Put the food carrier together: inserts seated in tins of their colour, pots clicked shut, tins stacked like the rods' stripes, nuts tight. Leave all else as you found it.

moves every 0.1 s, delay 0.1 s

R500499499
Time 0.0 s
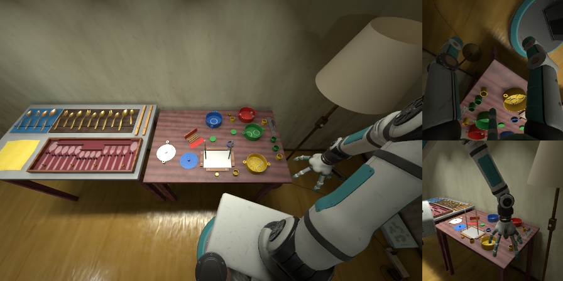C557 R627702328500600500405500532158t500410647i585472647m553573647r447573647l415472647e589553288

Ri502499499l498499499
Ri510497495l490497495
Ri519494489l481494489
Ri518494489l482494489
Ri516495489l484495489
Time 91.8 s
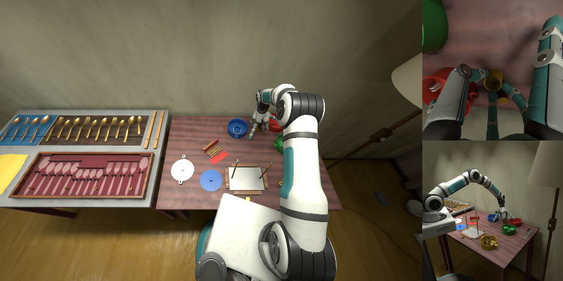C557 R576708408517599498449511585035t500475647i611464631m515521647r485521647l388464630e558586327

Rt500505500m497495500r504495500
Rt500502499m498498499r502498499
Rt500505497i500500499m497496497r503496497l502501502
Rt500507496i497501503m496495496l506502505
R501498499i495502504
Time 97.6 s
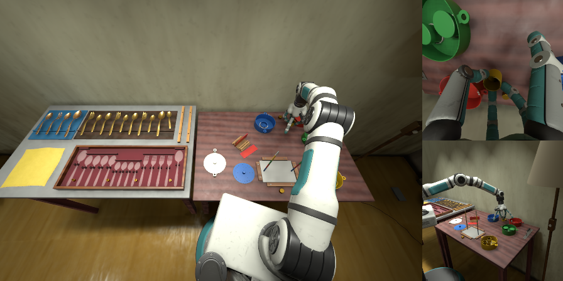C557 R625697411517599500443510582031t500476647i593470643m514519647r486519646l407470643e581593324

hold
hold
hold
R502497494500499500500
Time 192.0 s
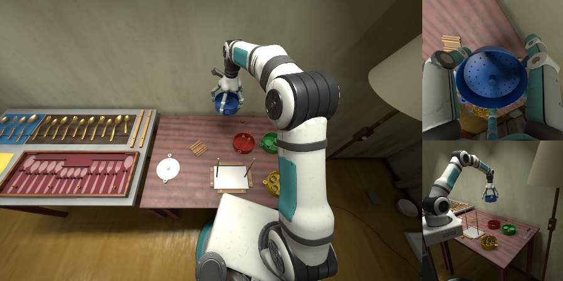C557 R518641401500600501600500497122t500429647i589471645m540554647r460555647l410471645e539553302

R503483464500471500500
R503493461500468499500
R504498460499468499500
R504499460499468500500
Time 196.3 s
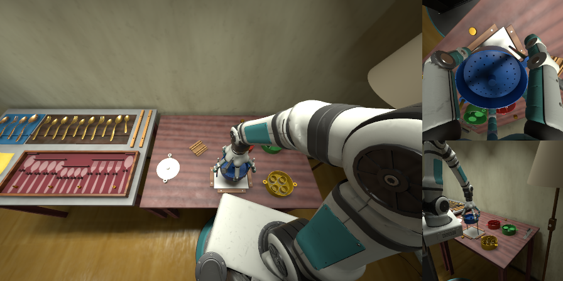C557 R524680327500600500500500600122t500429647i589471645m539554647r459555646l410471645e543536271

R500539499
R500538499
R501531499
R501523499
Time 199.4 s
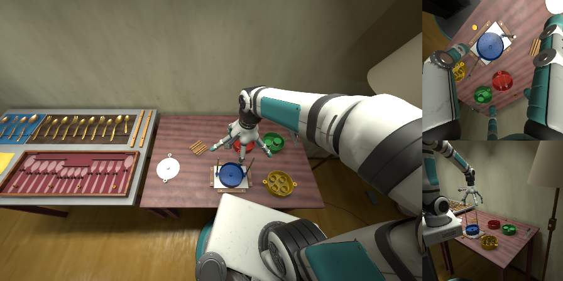C557 R529643339499600500518500598140t500422647i612463630m546563647r454563646l387463629e550532253

R521500543500518499500
R520500543501519500500
R520499543501519500500
R520502541501518500500
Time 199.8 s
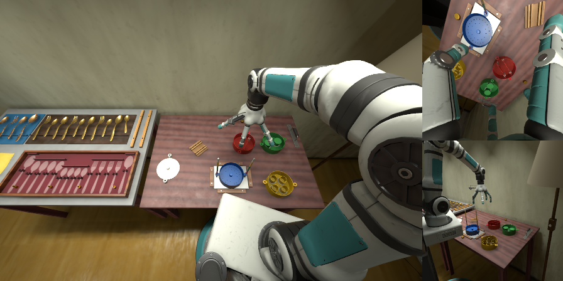C557 R538643358500600499546501589140t500422647i611464631m546563647r454563646l387463629e549535270

R518515537501516500500
R516530531501514499500
R511542522501510499500
R507549514501506500500
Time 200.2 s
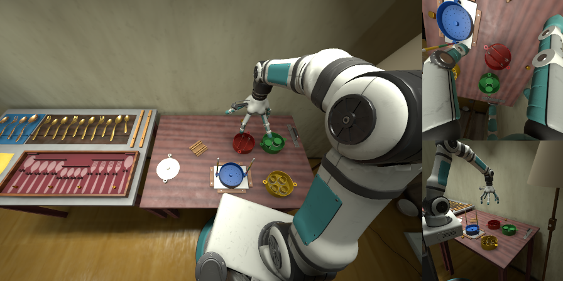C557 R545652374500600499565500576140t500422647i611464631m546563647r454563646l387463629e549542286

R504552508501504500500
R503553504501503500500
R502552502
R502550501501501500500
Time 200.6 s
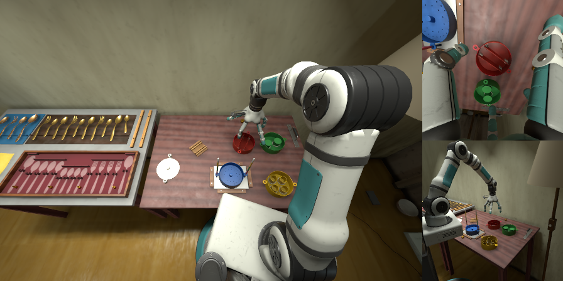C557 R547676378500600499570500572140t500422647i611464631m546563647r454563646l387463629e549551300

R502544500
R501535499
R500523499
R500514499
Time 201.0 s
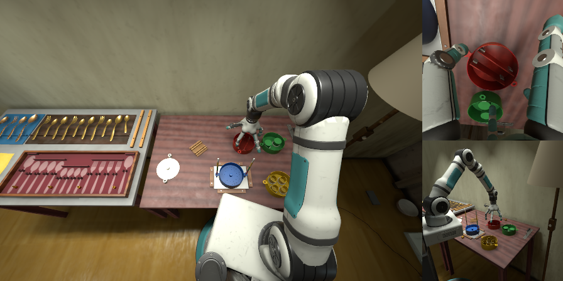C557 R547695378500600500570500571140t500422647i611464631m546563647r454563646l387463629e549558308

hold
R501501499
hold
hold
R500498499
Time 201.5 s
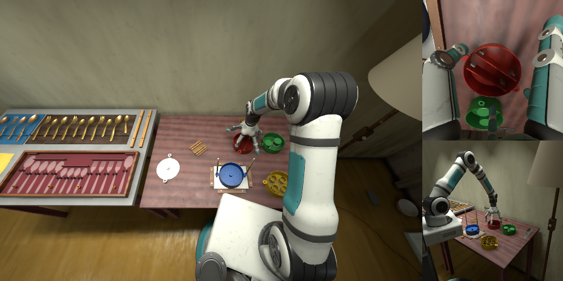C557 R547697378500600500570500571140t500422647i611464631m546563647r454563646l387463629e549559310

hold
hold
hold
R501503499t500497500m502502500r499502500
R501507499
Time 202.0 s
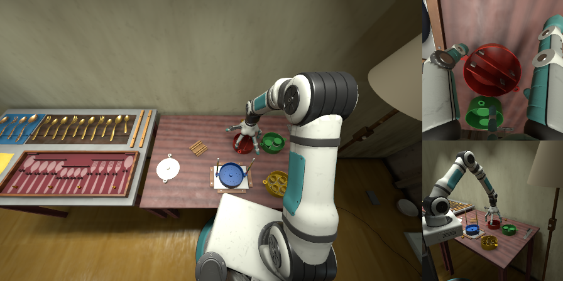C557 R547697378500600500570500571140t500422647i611464631m546563647r454563646l387463629e549559310

R500512499
R500516498
R500514498
R501509499
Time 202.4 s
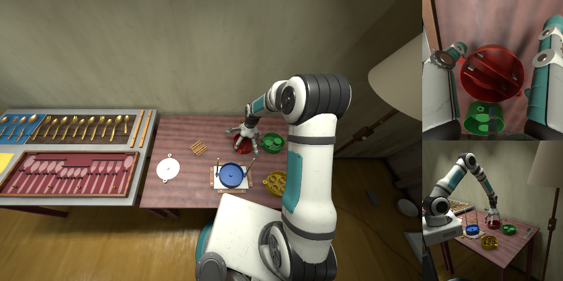C557 R547703378500600500570500571145t500419647i611464631m547565647r453565646l387463629e549563313

R501504499
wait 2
Rt500502500m499499500r501498500
R500500499t500506500m497496500r503495500
hold
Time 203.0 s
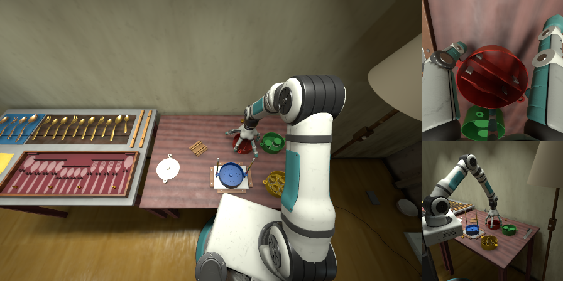C557 R547705378500600500570500571144t500420647i611464631m547565647r453564646l387463629e549564314

Rm497496500r503496500
Rt500502500m497496500r504496500
Rm497496500r504496500
Rt500502500m497496500r504495500
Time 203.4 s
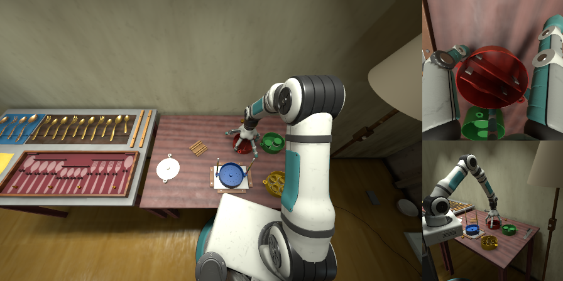C557 R547706378500600500570500571131t500425647i611464631m543560647r458559646l387463629e549564314

Rt500503500m497496500r503495500
Rt500504500m497496500r503495500
Rt500499500m497496500r500499500
Rt500508501i501500499m496494501r505493501l502501501
Rt500518500i498501502m491488500r510487500l504501504
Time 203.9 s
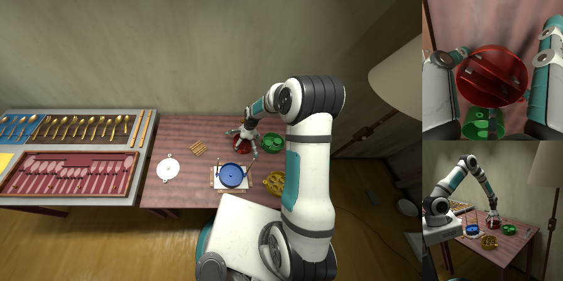C557 R547706378500600500570500571125t500426647i611464631m541556646r460555646l387463629e549564314

Rt500527499i495502505m487482500r514481499l506502505
R501498499i493502506l506502505
R501494499t500527498i493502506m486480498r515479498l508503506
R501487499i494502504l505502504
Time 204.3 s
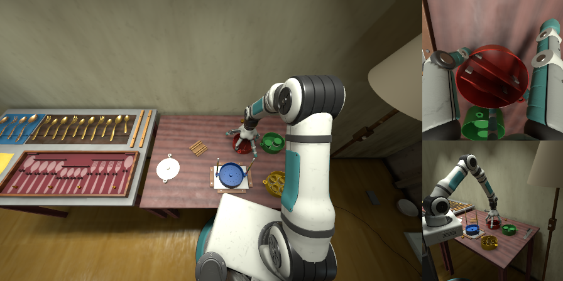C557 R547705378500600500570500571122t500429647i606466636m540555647r461554646l396466637e549563313

R500477498i496501503
R500467498i496501502
R500457499i495501503m486480499l499500499
R500451498i497501502
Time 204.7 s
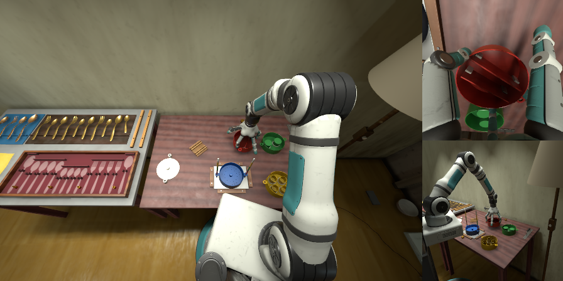C557 R547694378500600500570500571121t500429647i600468640m540555646r461554646l401468641e549556306

R500448497500501500500i495502503
R500448497500502500500
R499447496499502500500i497501501
R499447495499502500500i498501501
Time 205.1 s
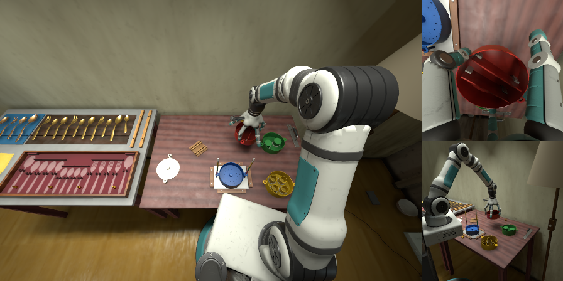C557 R546671377500600500571499570121t500429647i594469643m540555646r461554646l404469643e549546294

R498447493500503500500i498501501
R497448491500505500500i496501502
R496449488500507500500
R494453483500510500500
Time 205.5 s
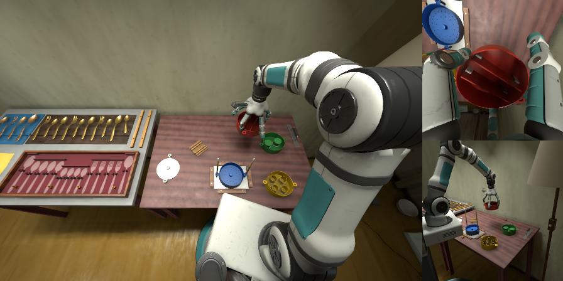C557 R545648374500600500576499565121t500429647i591470644m540555646r461554646l404469643e549539281

R489464472500516500500
R484478461499523501500
R481489455499527501500
R480497452500528500500
